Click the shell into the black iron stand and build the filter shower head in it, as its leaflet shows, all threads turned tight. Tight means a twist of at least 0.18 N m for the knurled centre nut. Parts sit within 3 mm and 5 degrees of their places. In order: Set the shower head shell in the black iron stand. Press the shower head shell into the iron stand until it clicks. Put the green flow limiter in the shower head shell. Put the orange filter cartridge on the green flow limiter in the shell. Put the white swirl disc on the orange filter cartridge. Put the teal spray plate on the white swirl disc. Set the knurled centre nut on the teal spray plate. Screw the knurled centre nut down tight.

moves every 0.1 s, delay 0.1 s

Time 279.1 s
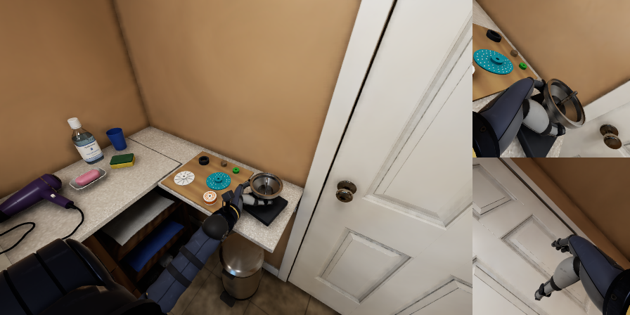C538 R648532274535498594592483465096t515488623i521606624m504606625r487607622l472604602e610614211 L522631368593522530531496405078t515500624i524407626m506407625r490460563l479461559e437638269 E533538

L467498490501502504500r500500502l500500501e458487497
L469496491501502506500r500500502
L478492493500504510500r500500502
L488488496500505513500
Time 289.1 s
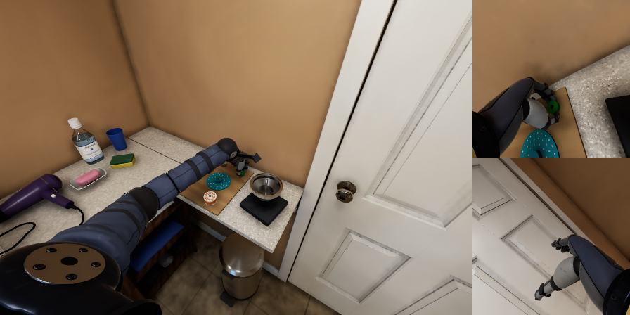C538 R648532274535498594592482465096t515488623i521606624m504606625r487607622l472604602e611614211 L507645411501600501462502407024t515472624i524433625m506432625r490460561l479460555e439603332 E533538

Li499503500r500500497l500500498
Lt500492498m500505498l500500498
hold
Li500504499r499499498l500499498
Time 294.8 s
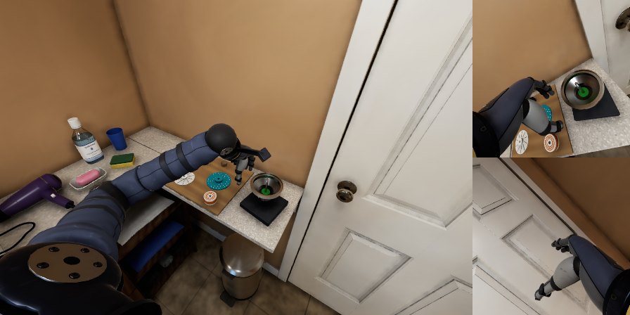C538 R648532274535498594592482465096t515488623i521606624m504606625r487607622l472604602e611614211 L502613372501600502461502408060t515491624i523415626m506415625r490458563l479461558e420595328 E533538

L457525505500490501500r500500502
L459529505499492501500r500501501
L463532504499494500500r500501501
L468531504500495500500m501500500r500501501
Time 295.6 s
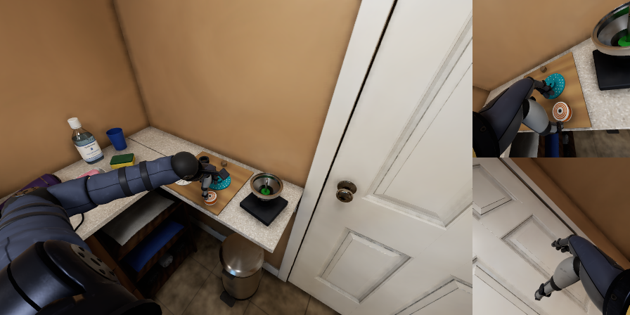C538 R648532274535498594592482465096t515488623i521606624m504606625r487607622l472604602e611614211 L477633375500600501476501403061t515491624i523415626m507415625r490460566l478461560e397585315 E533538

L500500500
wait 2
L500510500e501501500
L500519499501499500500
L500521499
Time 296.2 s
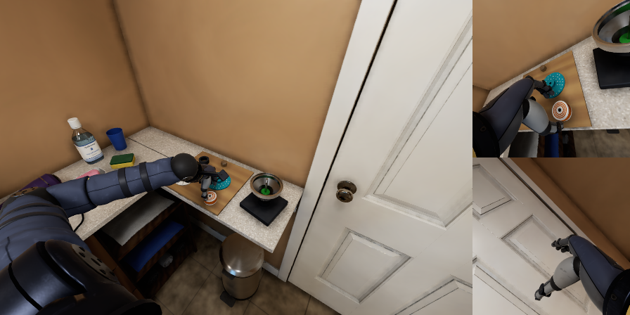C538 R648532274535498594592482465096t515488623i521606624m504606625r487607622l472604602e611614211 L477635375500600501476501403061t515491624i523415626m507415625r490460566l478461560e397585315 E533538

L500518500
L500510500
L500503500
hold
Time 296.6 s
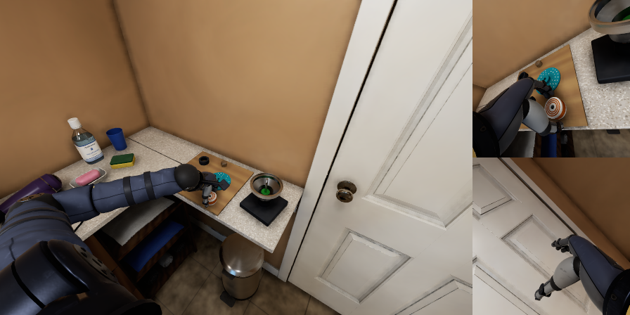C538 R648532274535498594592482465096t515488623i521606624m504606625r487607622l472604602e611614211 L477642375500600502477502403061t515491624i523415626m507415625r490460566l478461560e398589314 E533538

Lt500495500i500504500m500504500
Lt500488500i500512500m500512500
Lt500497500i500501500m500501500
Lt500493500i500502500m500503500r500500499l501500499
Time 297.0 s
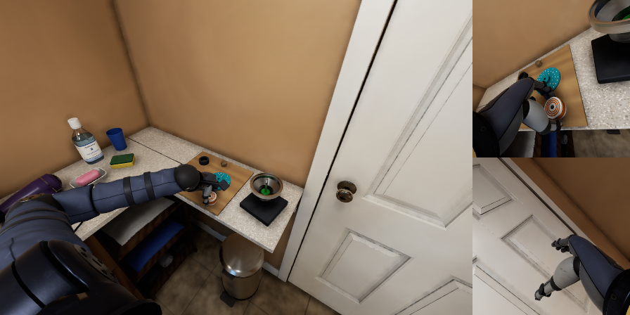C538 R648532274535498594592482465096t515488623i521606624m504606625r487607622l472604602e611614211 L477642375500600502477502403046t515484624i524423626m507423625r490460566l478461560e398589314 E533538

Lt500497500i500504500m500504500r500500501l501500500
Li500505500m500505500
Lt500501500i500502500m500502500r500500501
Lt500495499r500500499
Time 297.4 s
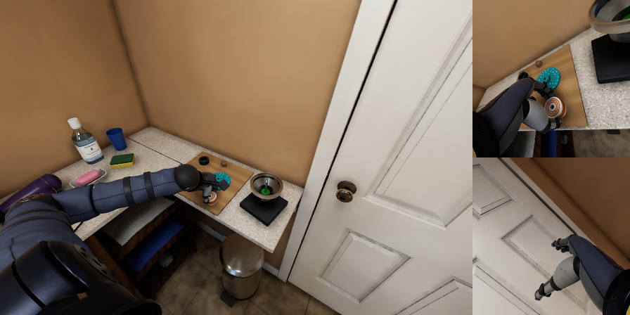C538 R648532274535498594592482465096t515488623i521606624m504606625r487607622l472604602e611614211 L477642375500600502477502403043t515483624i524424626m507424626r490460566l479461560e398589314 E533538

Lt501490499i500502499m499503499r500500497l500500497
Li500503499
Li500505499m500505499r500500497
Lt500492499r500500497l501500497
hold
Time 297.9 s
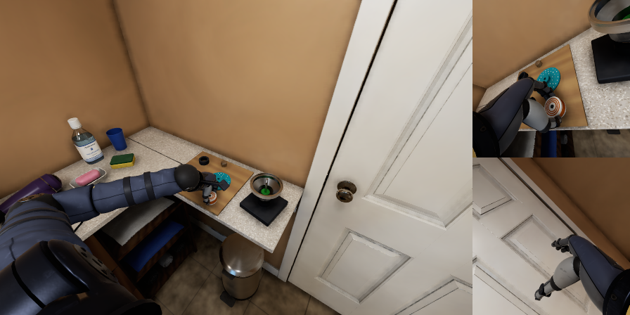C538 R648532274535498594592482465096t515488623i521606624m504606625r487607622l472604602e611614211 L477642375500600502477502403041t515481624i524424625m506424625r491460563l479461557e398589314 E533538

Lr500500497
Lr499500497l500500498
L500498500
L501489499r500499497l500499498
L503479499500501500500
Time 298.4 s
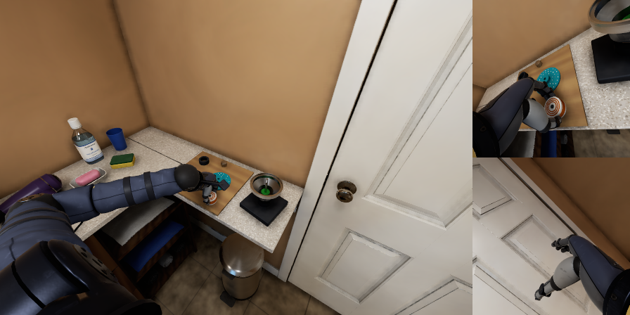C538 R648532274535498594592482465096t515488623i521606624m504606625r487607622l472604602e611614211 L477641375500600502477502403041t515481624i524425625m507424625r490460559l479461553e398588314 E533538

L509471499500502500500
L516467499500503500500r499499499l500499499
L524463497500505500500
L530461497499506500500
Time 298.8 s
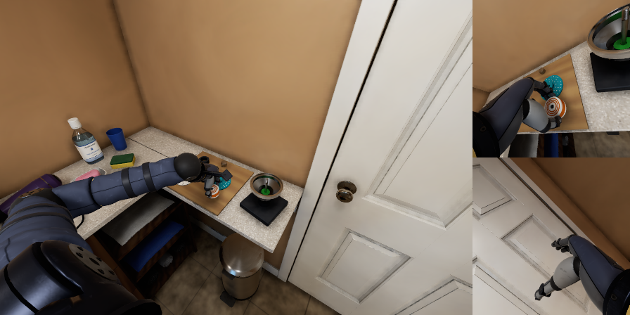C538 R648532274535498594592482465096t515488623i521606624m504606625r487607622l472604602e611614211 L482628374501600502474502404041t515481624i524425625m507424625r490459557l479459552e402588318 E533538

L533462496499506501500r500498499l500499499
L535463496500506500500
L539468496500506500500
L543475495500506500500
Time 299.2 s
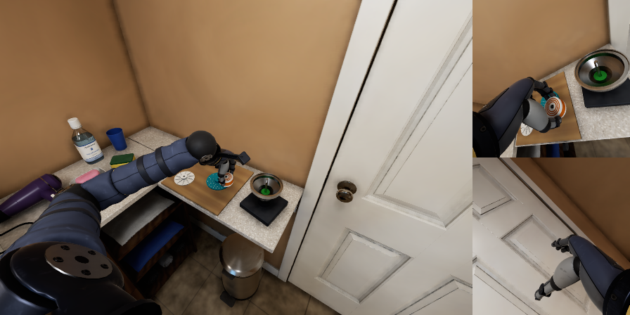C538 R648532274535498594592482465096t515488623i521606624m504606625r487607622l472604602e611614211 L495614373500600502466502406041t515481624i524425625m507424625r490457556l478458551e413592325 E533538

L547484495500506500500
L548492495500505500500
L543497495500504500500
L535500496500504500500
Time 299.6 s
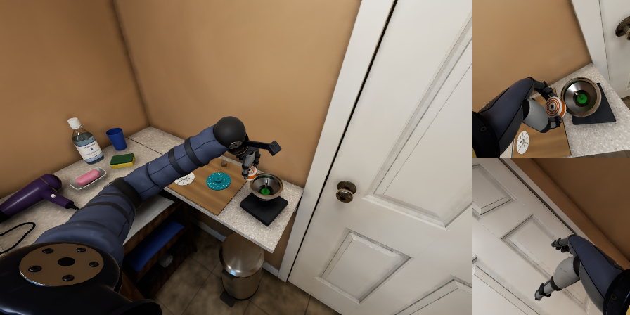C538 R648532274535498594592483465096t515488623i521606624m504606625r487607622l472604602e611614211 L517606370500600501458501409041t515481624i524425625m507424625r490457556l478458551e438596335 E533538

L524504497
L516506498500501499500
L508504499
hold
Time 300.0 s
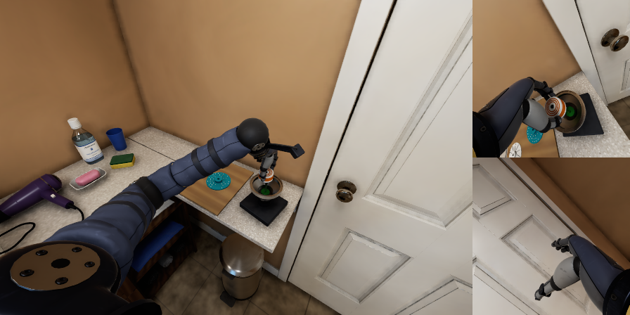C538 R648532274535498594592482465096t515488623i521606624m504606625r487607622l472604602e611614211 L527608369500600501455501411041t515481624i524425625m507424625r490457556l478458551e445598336 E533538

hold
hold
hold
L500503500
L500507500
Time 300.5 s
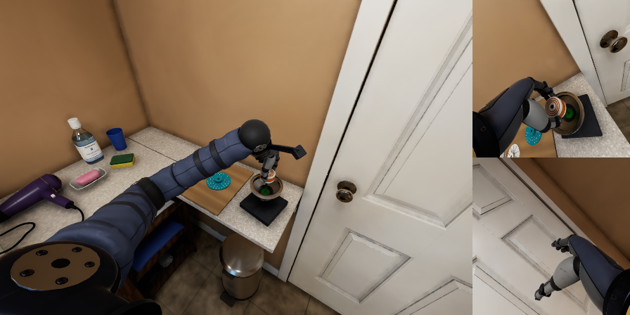C538 R648532274535498594592482465096t515488623i521606624m504606625r487607622l472604602e611614211 L527608369501600501455501411041t515481624i524425625m507424625r490457556l478458551e444598336 E533538

L499511500
L499514500
L500518500
L500520500
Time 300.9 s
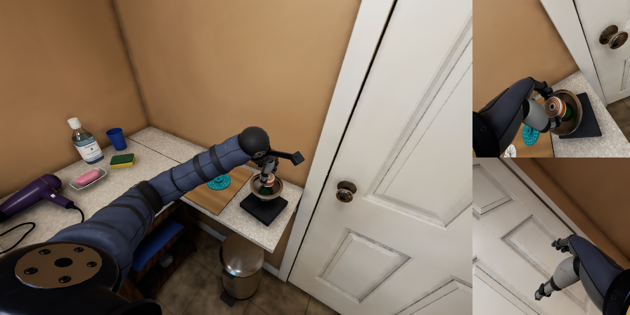C538 R648532274535498594592482465096t515488623i521606624m504606625r487607622l472604602e611614211 L527615369501600501455501411041t515481624i524425625m507424625r490457556l478458551e443600334 E533538

L500518500
L499515500t500494499i499503500m500504499e494502497
L500508500t500498500i500501500m500501500
Lt500501500i500499500m500499500
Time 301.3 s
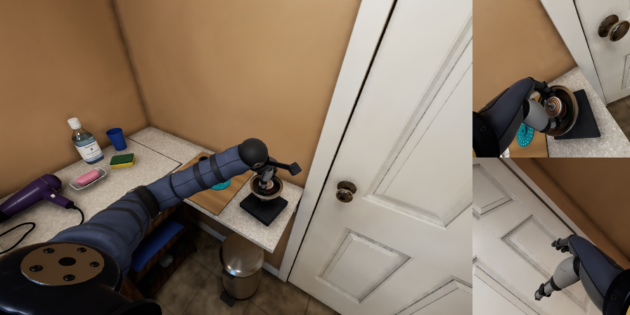C538 R648532274535498594592482465096t515488623i521606624m504606625r487607622l472604602e611614211 L527621369500600501455501411042t515481624i524425625m507424625r490457556l478458550e441602333 E533538

Lt500502500i500498500m500498500
Lt500503500i500496500m500496500
hold
Lt500503500i500499500m500499500r500502502l500501502
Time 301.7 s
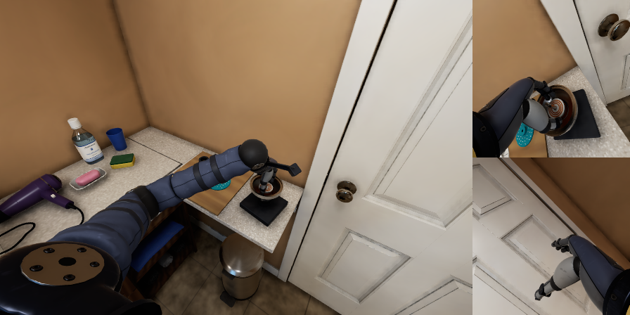C538 R648532274535498594592482465096t515488623i521606624m504606625r487607622l472604602e611614210 L527621369501600501455501411047t515484625i524422625m507421626r490457556l478458551e441602333 E533538

L500500499r500501504l500501503
Lt500501500r500503504l501502506
Lr500501506l500501503
Lr500500504
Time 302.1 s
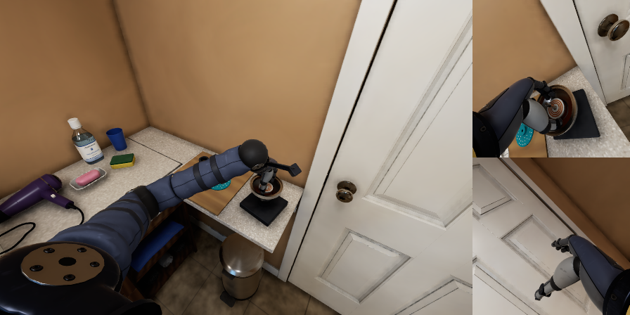C538 R648532274535498594592482465096t515488623i521606624m504606625r487607622l472604602e611614211 L527621369501600501455501411050t515486625i524421625m507420626r490460561l478460556e441602333 E533538

Lr500500504l500500502
hold
L500498500r500500502
L500488500l500500502
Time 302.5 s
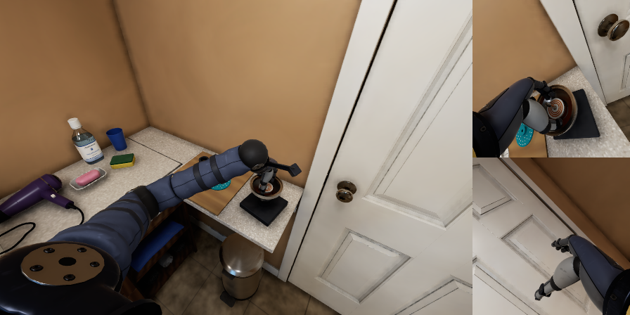C538 R648532274535498594592482465096t515488623i521606624m504606625r487607622l472604602e611614211 L527621369501600501455501411050t515486625i524421625m507420626r490460565l478460557e441602333 E533538

L500477501r500500501
L500474501
L500478500i500499500l501500501
L500486500
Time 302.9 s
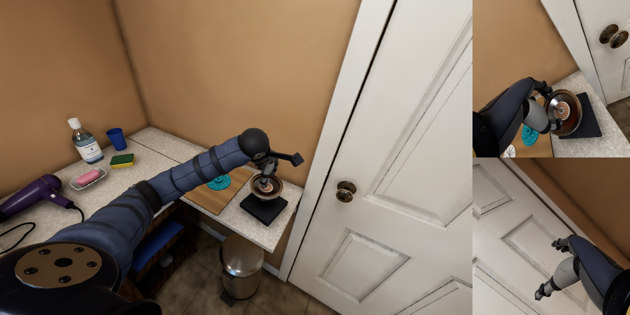C538 R648532274535498594592482465096t515488623i521606624m504606625r487607622l472604602e611614211 L527611369501600501455502411050t515486625i524421625m507420626r490460566l478460559e443598335 E533538

L499495500l501501501
hold
hold
hold
Lt500501500i499499500m500501499
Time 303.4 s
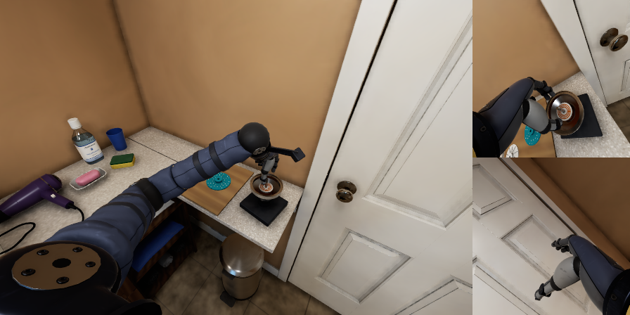C538 R648532274535498594592482465096t515488623i521606624m504606625r487607622l472604602e611614211 L527610369501600501455501411050t515486625i524420625m507420626r490460566l479461560e444598336 E533538

Lt500506501i498492501m499511495
Lt500515501i495483501m498526480
Lt500522499i494479499m499532462
Lt500520497i494483497m501523459
Li496491497m501509471
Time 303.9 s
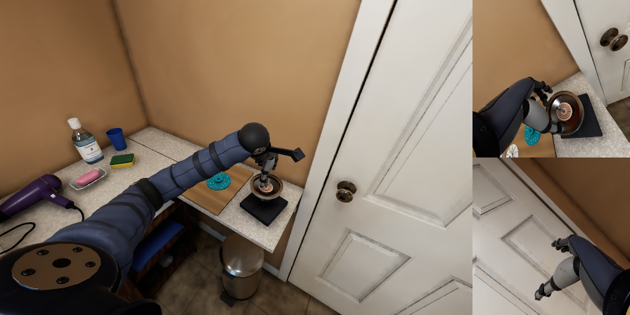C538 R648532274535498594592482465096t515488623i521606624m504606625r487607622l472604602e611614211 L527610369501600501455501411063t515504625i518400626m505452595r490460566l479461560e444598336 E533538

Lt500505499
Lm500500495
hold
hold
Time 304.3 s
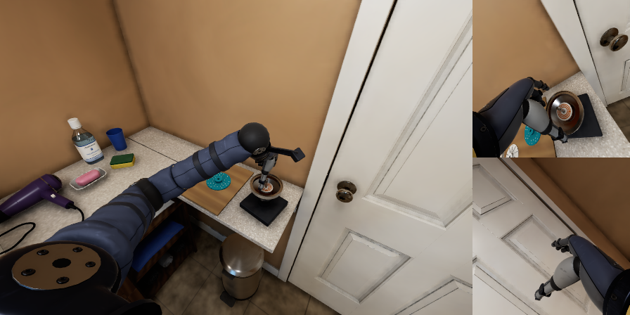C538 R648532274535498594592482465096t515488623i521606624m504606625r487607622l472604602e611614211 L527610369501600501455501411072t515512623i515394623m506456574r490460566l479461560e444598336 E533538

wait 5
L489502505500497498500t500488501i499514502
L476504511500493496500t500484500i499519497
L462505516499490494500t500486498i500516495
L454506519498487492500t500490493i501513484
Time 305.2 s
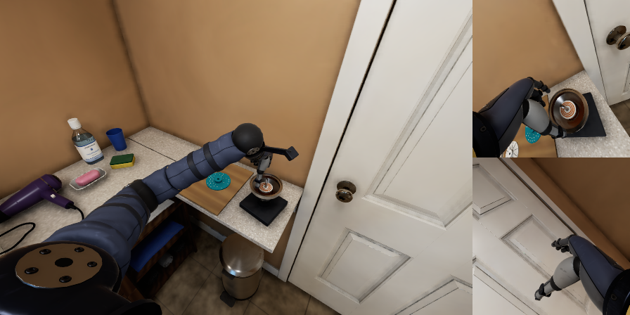C538 R648532274535498594592483465096t515488623i521606624m504606625r487607622l472604602e610614211 L520611373504600501461503408050t515499624i515411623m506456574r490460566l479461560e434598333 E533538

L450508521499485492500t501488486i502511486
L449508522499485492500t501490485i501509490
L449508522499485491500t501490489i500503497e454487480
L449508521498485491500t500496496i500502500
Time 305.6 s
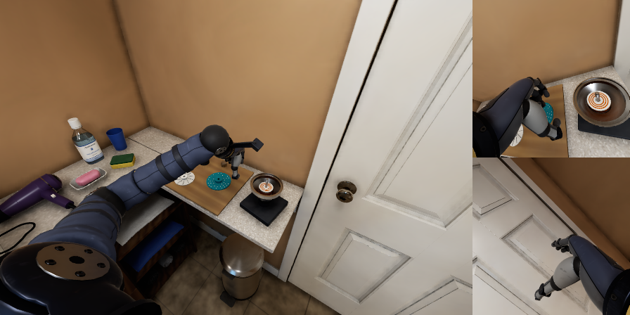C538 R648532274535498594592482465096t515488623i521606624m504606625r487607622l472604602e611614211 L499614382517599501483504402029t516485609i516425608m506456574r490460566l479461560e414595324 E533538

L449509521499486492500t500496499
L450512522499486493500i500502499l500500499
L452517521499488494500i500501500
L454522520499490495500
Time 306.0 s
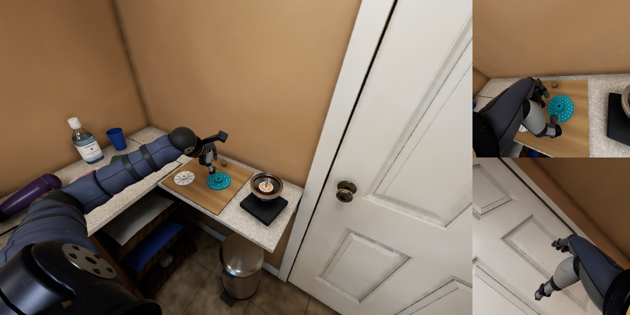C538 R648532274535498594592482465096t515488623i521606624m504606625r487607622l472604602e611614211 L477619392528596504504503400024t516480607i516426607m506456574r490460566l479461560e399588315 E533538

L455527519499492496500
L457529518499493496500
L459529517500494497500
L462528516500494497500
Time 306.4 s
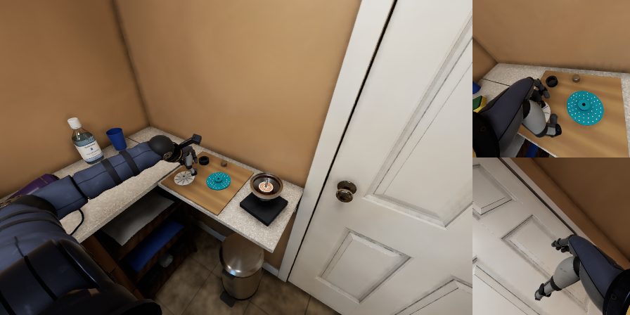C538 R648532274535498594592482465096t515488623i521606624m504606625r487607622l472604602e611614211 L460629399534594506515501401023t516480607i516426608m506456574r490460566l479461559e394586310 E533538

L471523513500496498500
L481516508500497499500
L491507504
L497501501
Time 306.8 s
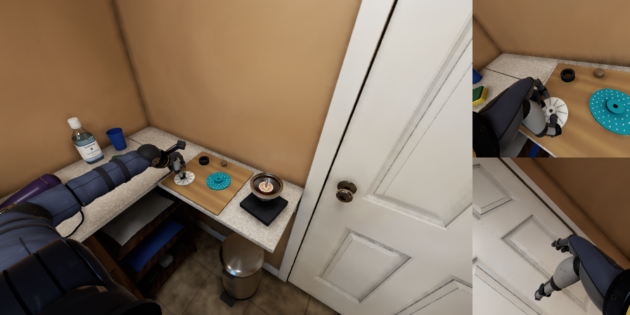C538 R648532274535498594592482465096t515488623i521606624m504606625r487607622l472604602e611614211 L447639405537593508521500402023t516480607i516426608m506456574r490460566l479461559e393589307 E533538

hold
hold
hold
L500510500
L500520500
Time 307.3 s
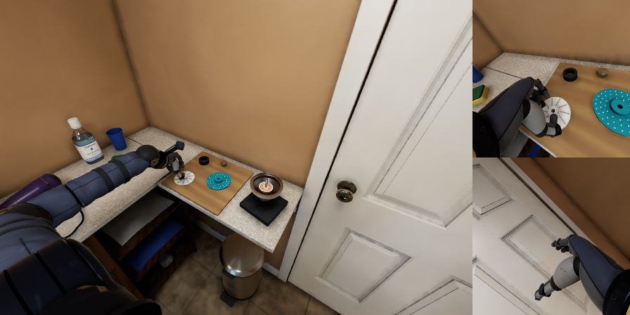C538 R648532274535498594592482465096t515488623i521606624m504606625r487607622l472604602e611614211 L446639405536593508521500402023t516480607i516426608m506456574r490460566l479461559e394590307 E533538

L501522500
L500518500
L500510499
L500503499
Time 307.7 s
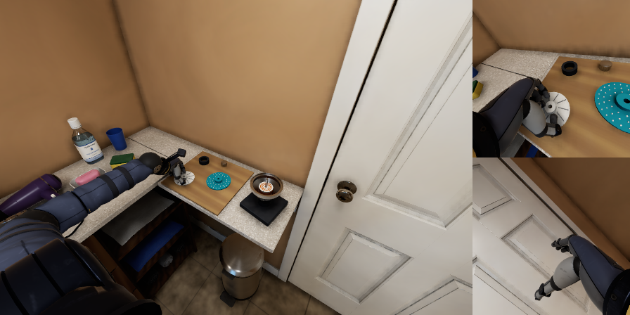C538 R648532274535498594592482465096t515488623i521606624m504606625r487607622l472604602e611614211 L447648405536593508521500402023t516480607i516426608m506456574r490460566l479461559e395594306 E533538

L500500500
Lt500498500i500504500
Lt501490500i501511500
hold
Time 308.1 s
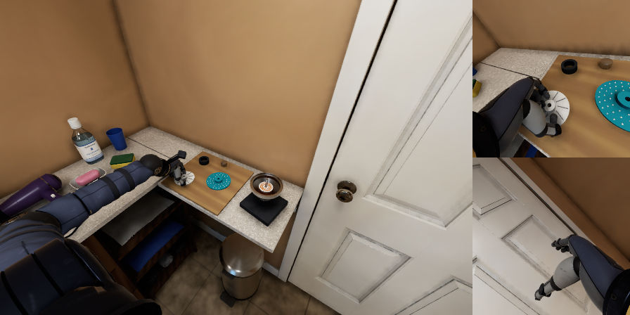C538 R648532274535498594592482465096t515488623i521606624m504606625r487607622l472604602e611614211 L447648405536593508521500402018t517477607i517431608m506456574r490460566l479461559e396594306 E533538

Lt501492500i501505500
Lt499504499i500501499
Lt500502499i501503498m500500498r500500498l500499498
Lm500500497r500500497l501500497
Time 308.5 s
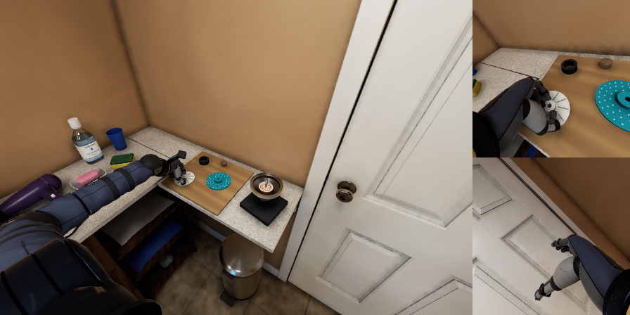C538 R648532274535498594592482465096t515488623i521606624m504606625r487607622l472604602e611614211 L447648405536593508521500402013t517475606i518435608m506456573r490460565l479461559e396594306 E533538

Lt501498499i501504499m500500497r500500497l501500497
Lt500497499i500504499m500500497r500500497l501500498
Lt500497499m500500497r500500497l500500498
Lt500497499i500504499m500500497r500500497l500500498
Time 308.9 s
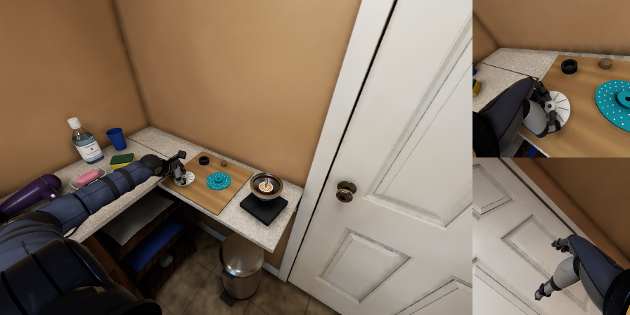C538 R648532274535498594592482465096t515488623i521606624m504606625r487607622l472604602e611614211 L447648405536593508521500402011t517473606i518437608m506456569r490460561l479461555e396594306 E533538

L500498500m500500497r500500497l500500498
L502488499i501505498m500500497r500499498l500499498
L505477498
L515470494500502500500m500499498r499499499l500499499
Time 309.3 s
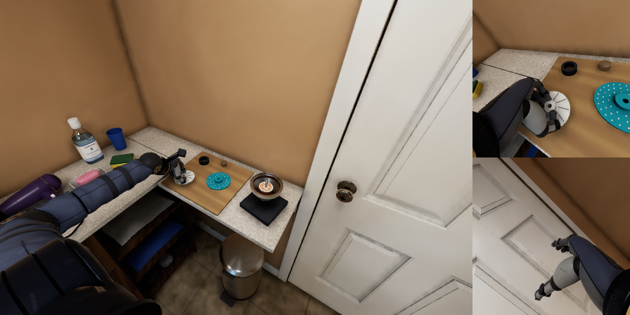C538 R648532274535498594592482465096t515488623i521606624m504606625r487607622l472604602e611614211 L448643404536593508522500402011t518472606i518436608m506456566r490459559l479460553e395592307 E533538

L526468488500504500500
L535467485500505500500
L540468483499506500500r500499499e503490511
L542468482499507500500
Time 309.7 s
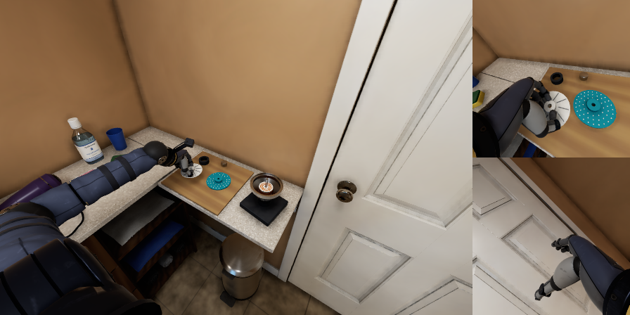C538 R648532274535498594592482465096t515488623i521606624m504606625r487607622l472604602e611614211 L462629398537593506515500401011t518472606i518436608m506455564r490459558l478459552e395588310 E533538

L543468482500507499500
L544470482500507499500
L545474481500507500500
L548480480500506500500
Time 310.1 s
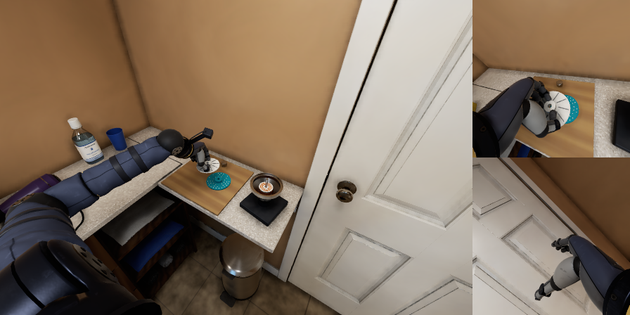C538 R648532274535498594592482465096t515488623i521606624m504606625r487607622l472604602e611614211 L481617390537593502504500400011t518472606i518436608m506455564r490458558l478459552e401589316 E533538

L550486479499505499500
L551492478499505499500
L552496478500505500500
L552498478500504500500
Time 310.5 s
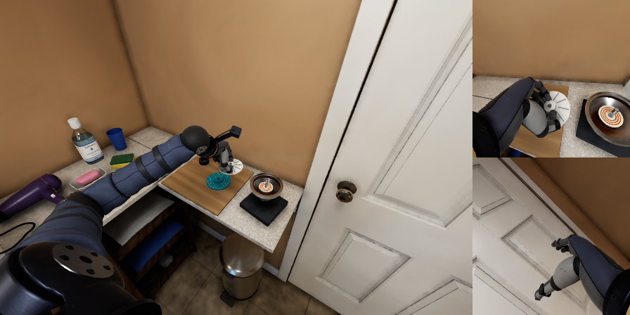C538 R648532274535498594592482465096t515488623i521606624m504606625r487607622l472604602e611614211 L503613381537593499497500400011t518472606i518436608m506455564r490458558l478459552e416598324 E533538

L551498478500504499500
L546499480500504499500
L538501484500503500500
L527504488500502500500
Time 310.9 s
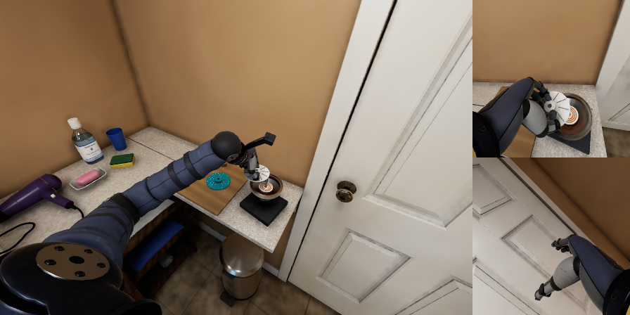C538 R648532274535498594592483465096t515488623i521606624m504606625r487607622l472604602e611614211 L523612372538593497492500400011t518472606i518436608m506455564r490458558l478459552e433604329 E533538

L518506492500502500500
L508505496
L502502499
Lt499498499l500499500
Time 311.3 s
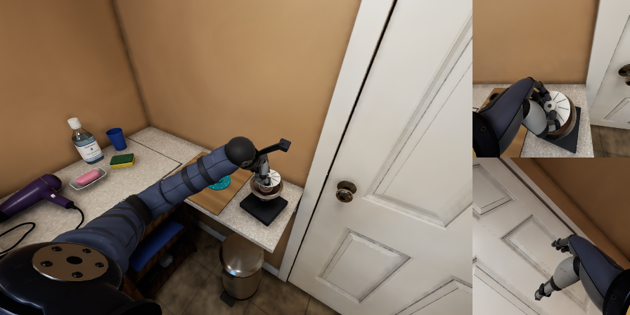C538 R648532274535498594592482465096t515488623i521606624m504606625r487607622l472604602e611614211 L528614370537593496490500400011t518472606i518436608m506455564r490458558l478459552e437606329 E533538

hold
hold
L500502500
L499505500
